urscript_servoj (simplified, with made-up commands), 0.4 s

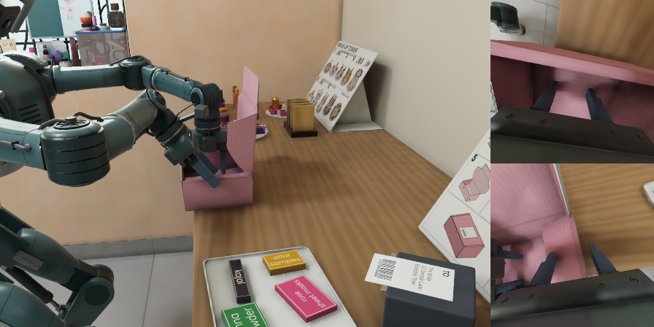R joints 92 46 -92 119 -127 82 81, 510 -167 877, 61 -6 -79, -9 -100 0, 63. L joints 92 5 -97 66 95 -84 -35, 526 -11 815, 0 0 -100, 100 -9 0, 54. Torso joints 268. Base. Camera 395 -1077 1259, 19 91 -36, 98 -22 -3
right: servoj([1.5974, 0.7996, -1.6092, 2.0792, -2.2093, 1.4286, 1.4211])
right: rq_move(109)
left: servoj([1.6013, 0.0925, -1.6974, 1.1457, 1.6516, -1.4684, -0.6183])
left: rq_move(129)
set_torso([0.268])
set_base([0.000, 0.000, 0.0000])

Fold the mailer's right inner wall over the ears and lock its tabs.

right: servoj([1.5435, 0.8048, -1.6487, 2.0595, -2.3667, 1.3657, 1.4485])
right: rq_move(194)
left: servoj([1.5856, 0.0895, -1.7068, 1.1428, 1.6474, -1.4602, -0.6307])
left: rq_move(127)
set_torso([0.267])
set_base([0.000, 0.000, -0.0001])
